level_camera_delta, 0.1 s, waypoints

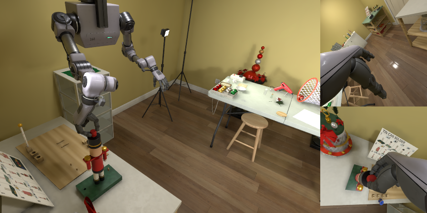R -254 541 656, 30 94 17, -81 34 -48, 20, tips 15 27 124, 22 62 125, 5 63 125, -12 43 56, -28 40 51. L 41 659 1387, 15 99 1, -64 9 76, 96, tips 15 12 123, 26 -105 124, 5 -106 125, -16 -106 122, -40 -102 103. Base. Camera 898, 4 51 86, 100 -7 0

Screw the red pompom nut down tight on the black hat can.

R500502502501530501485t501516496i500495498m500491497r500499501l501499501 L500500500 B500500500
